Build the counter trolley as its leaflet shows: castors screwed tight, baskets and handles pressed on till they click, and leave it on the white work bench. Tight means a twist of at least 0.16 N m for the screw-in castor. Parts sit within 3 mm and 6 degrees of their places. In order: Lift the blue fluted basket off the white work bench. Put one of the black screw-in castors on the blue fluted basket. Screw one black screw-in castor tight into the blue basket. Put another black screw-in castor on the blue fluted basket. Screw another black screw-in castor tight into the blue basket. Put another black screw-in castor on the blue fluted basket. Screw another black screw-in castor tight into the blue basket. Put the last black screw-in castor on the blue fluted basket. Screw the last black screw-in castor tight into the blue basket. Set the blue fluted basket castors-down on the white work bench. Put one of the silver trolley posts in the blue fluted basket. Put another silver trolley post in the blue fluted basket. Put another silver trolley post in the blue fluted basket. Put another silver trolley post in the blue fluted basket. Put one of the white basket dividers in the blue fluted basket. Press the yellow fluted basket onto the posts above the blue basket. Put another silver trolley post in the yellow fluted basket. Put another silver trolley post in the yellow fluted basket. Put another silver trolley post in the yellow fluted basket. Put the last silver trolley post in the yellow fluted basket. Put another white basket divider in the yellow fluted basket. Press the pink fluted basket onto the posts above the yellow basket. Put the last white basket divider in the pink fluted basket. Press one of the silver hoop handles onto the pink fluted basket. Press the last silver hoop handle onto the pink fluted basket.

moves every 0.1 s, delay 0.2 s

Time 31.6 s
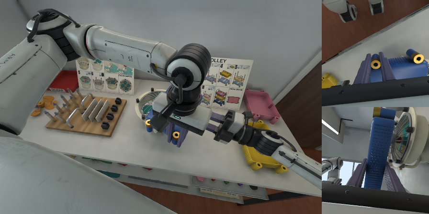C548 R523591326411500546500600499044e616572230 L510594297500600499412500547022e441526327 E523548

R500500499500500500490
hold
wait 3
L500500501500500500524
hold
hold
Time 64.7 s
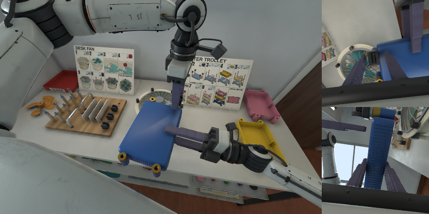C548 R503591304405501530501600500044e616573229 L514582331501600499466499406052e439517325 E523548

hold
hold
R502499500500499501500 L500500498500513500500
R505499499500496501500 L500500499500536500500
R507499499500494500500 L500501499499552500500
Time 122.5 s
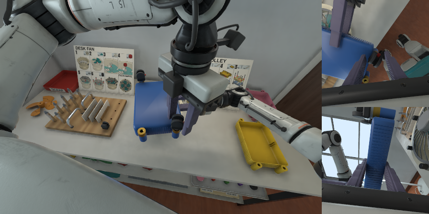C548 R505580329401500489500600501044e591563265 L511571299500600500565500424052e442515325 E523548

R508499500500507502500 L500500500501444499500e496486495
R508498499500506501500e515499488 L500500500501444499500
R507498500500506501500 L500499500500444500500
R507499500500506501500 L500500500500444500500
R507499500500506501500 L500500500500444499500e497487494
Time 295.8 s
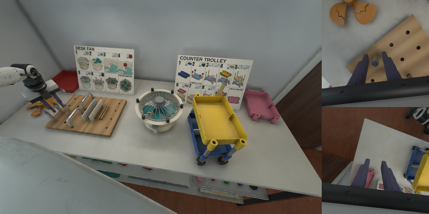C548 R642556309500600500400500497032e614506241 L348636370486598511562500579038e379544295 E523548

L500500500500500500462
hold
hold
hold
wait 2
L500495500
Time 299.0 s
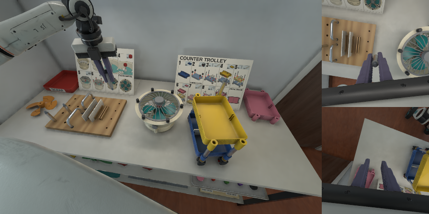C548 R642556309500600500400500497032e614506241 L445582365498599514599501513015e391535309 E523548

L555499498500512499500e534497520
L554499498501511499500e535496518
L554499497501511499500e537495516
L554499497501510499500e541497515
L555499497501510499500
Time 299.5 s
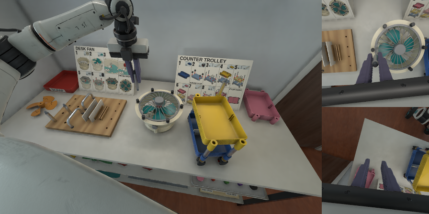C548 R642557309500600500400500497032e614506241 L475582364502599514600500491015e410534321 E523548

L555499497501510499500
L554499497502510500500
L554499497502510500500
L554499497501509499500
L554499497501509499500
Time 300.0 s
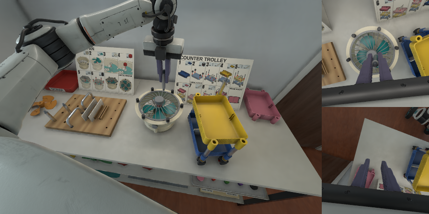C548 R642556309500600500400500497032e613505241 L505580362505599514596500472015e434531327 E523548

L553498497502509499500
L551498498502508499500
L542499498501506499500
L528500499501503499500
L515500500501502499500
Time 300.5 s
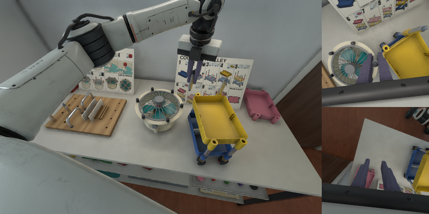C548 R642556309500600500400500497032e613505241 L535580360507599515590500456015e461529325 E523548

L506499500
hold
hold
hold
L500506500
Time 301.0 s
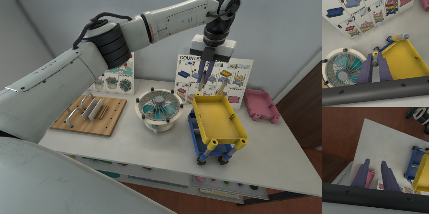C548 R642556309500600500400500497032e613505241 L543580360509598515588500452015e469528322 E523548

L500511500500499501500
L500513500
L500513500
L500512500
L500510501
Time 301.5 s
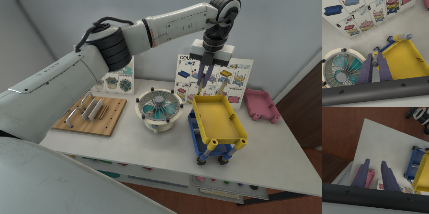C548 R642556309500600500400500497032e613505241 L543584360508599515588500453015e469530322 E523548

L500508500
L500507500
hold
hold
hold
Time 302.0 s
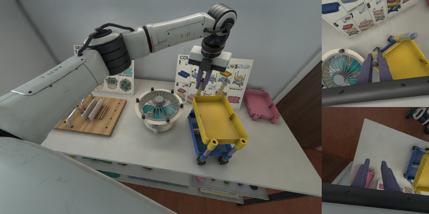C548 R642556309500600500400500497032e613505241 L543589360508598515588500453015e469532323 E523548

L500501500500500500523
hold
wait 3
L500500500
L500496500
L500489500
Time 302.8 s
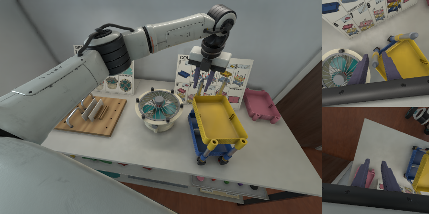C548 R642556309500600500400500497032e613505241 L543589360508598516588500453038e469533323 E523548

L500477500
L500464500
L498454500500499500500
L495451499499497500500
L481461499499494500500
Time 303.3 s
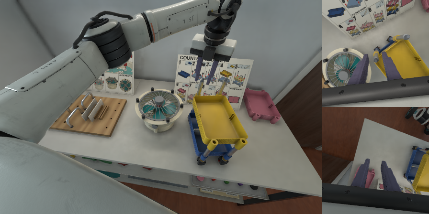C548 R642556309500600500400500497032e613505241 L543576360508598516588500453038e470527322 E523548

L463478499498490500500
L450493500497486500500
L446503499497484501500e449500511
L446509498497484502500e449499507
L446511497497484501500e452497504
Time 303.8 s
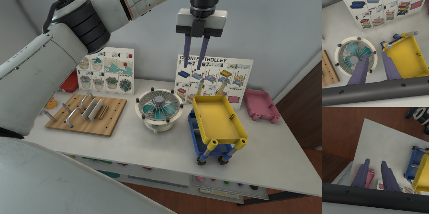C548 R642556309500600500400500497032e613506241 L526562359506599514595499470038e459520324 E523548

L446513498497483501500e452500500
L447513498497482502500
L448514498497481502500
L450515498497481502500
L451514498497482502500
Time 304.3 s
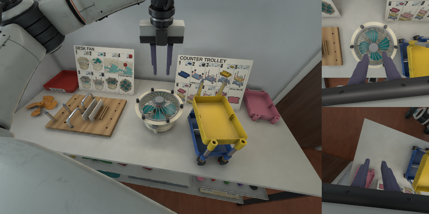C548 R642556309500600500400500497032e614506241 L497569358500599511600500502038e431520326 E523548

L452514498498482502500
L453514498498482502500
L454514498498482502500
L454514498499482503500
L454515498499482503500
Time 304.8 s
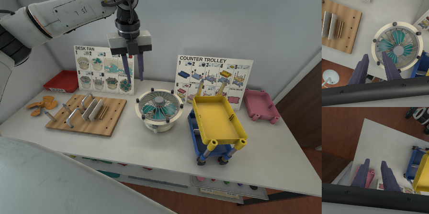C548 R642556309500600500400500497032e614506241 L470577357494600506593503537038e410526321 E523548

L455514498499482503500
L456514499500482503500
L456514499500482503500
L456514498500482503500
L456514498500482503500
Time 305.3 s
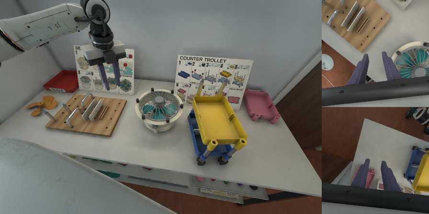C548 R642556309500600500400500497032e614506241 L445585356488599502574508566038e395530312 E523548

L456515498501483504500
L455515499501483504500
L455515498501482504500
L454515498501482504500
L454515498502482504500
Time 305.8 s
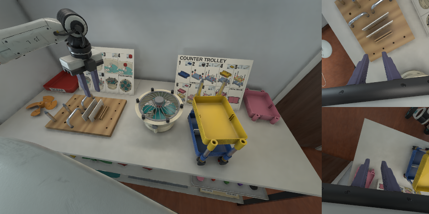C548 R642556309500600500400500497032e614506241 L420593355482598497547511588038e383534302 E523548

L453515499502482504500
L453515498502483504500
L452516498502483504500
L450516498502483505500
L449516499503483505500
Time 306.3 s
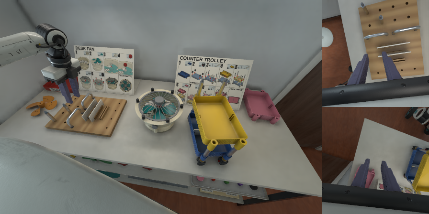C548 R642556309500600500400500497032e614506241 L394602354477597493514510599038e376536292 E523548

L449516499503484505500
L450516498503484504500
L450517498503485504500
L451516498503486505500
L453515499503487505500
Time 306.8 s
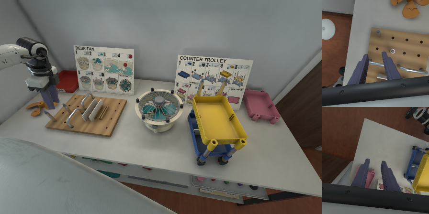C548 R642556309500600500400500497032e614506241 L366611353472595489481506598038e373537287 E523548

L462512500503490504500
L475509500502494502500
L486505500501497501500
hold
hold
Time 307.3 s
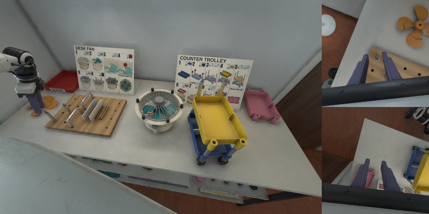C548 R642556309500600500400500497032e614506241 L345618352469594487462500593038e374538288 E523548

hold
hold
L500505500
L500511500
L501520501
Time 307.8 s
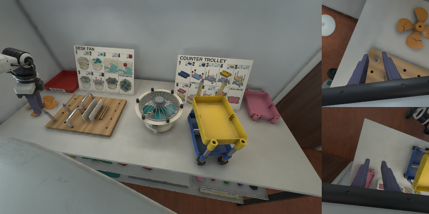C548 R642556309500600500400500497032e614506241 L345618352469594487462500593038e374538288 E523548

L501527501500501501500
L501528501
L500526500
L500519500e504502508
L500513500
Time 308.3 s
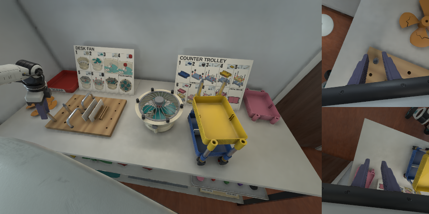C548 R642556309500600500400500497032e614506241 L345631352467594487463500593038e376540291 E523548

hold
hold
L500500500
hold
L500500500500500500462
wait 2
